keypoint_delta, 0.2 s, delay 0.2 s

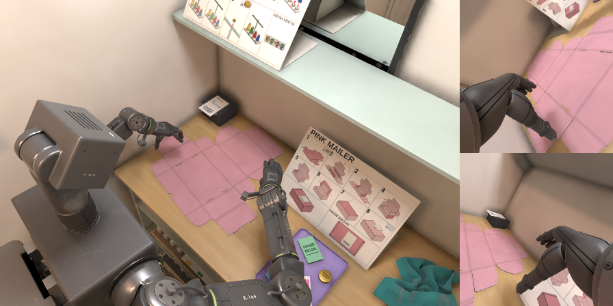R 114 1020 750, -9 86 50, 23 -47 85, 81, tips 13 -10 103, 18 89 104, 3 90 105, -11 90 102, -24 88 86. L -232 1065 938, 3 100 9, -93 6 -36, 81, tips 13 10 103, 18 -89 104, 3 -90 105, -11 -90 102, -24 -88 86. Base. Camera 2052, 0 77 64, 100 0 0

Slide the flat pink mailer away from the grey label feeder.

R449562549471487401559578379i500500500m500500500r500500500l500500500 L551541598462481486450513510 B500500500
